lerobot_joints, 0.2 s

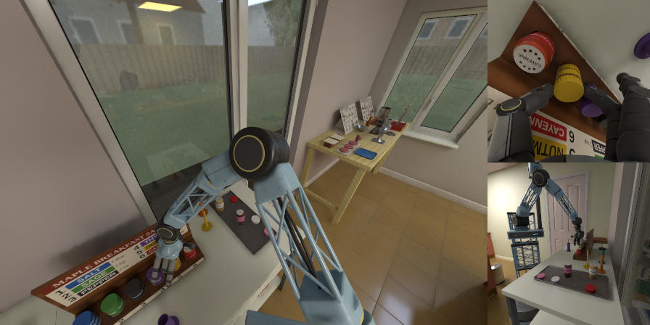R joints -34 46 37 110 -41 27 -89, 334 616 119, -5 22 -98, -100 -8 3, 50, tips 0 -38 176, 30 95 177, 0 35 178, -30 95 176. Torso joints 705. Base. Camera 27 218 928, 81 14 -57, 17 -99 0
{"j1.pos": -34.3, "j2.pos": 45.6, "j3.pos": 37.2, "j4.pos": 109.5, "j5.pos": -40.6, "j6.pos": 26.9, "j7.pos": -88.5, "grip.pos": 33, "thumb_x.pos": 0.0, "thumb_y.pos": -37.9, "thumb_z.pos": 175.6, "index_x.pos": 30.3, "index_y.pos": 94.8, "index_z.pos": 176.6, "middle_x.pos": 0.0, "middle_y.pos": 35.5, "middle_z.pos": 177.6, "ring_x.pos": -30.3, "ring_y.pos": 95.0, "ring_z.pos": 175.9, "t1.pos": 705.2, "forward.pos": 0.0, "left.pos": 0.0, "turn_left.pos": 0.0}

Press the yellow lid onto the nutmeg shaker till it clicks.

{"j1.pos": -34.7, "j2.pos": 46.1, "j3.pos": 36.7, "j4.pos": 109.5, "j5.pos": -40.9, "j6.pos": 26.5, "j7.pos": -88.3, "grip.pos": 22, "thumb_x.pos": 0.0, "thumb_y.pos": -12.9, "thumb_z.pos": 168.6, "index_x.pos": 30.3, "index_y.pos": 100.6, "index_z.pos": 173.6, "middle_x.pos": 0.0, "middle_y.pos": -0.5, "middle_z.pos": 164.6, "ring_x.pos": -30.3, "ring_y.pos": 100.5, "ring_z.pos": 173.0, "t1.pos": 705.0, "forward.pos": 0.3, "left.pos": 0.0, "turn_left.pos": 0.0}
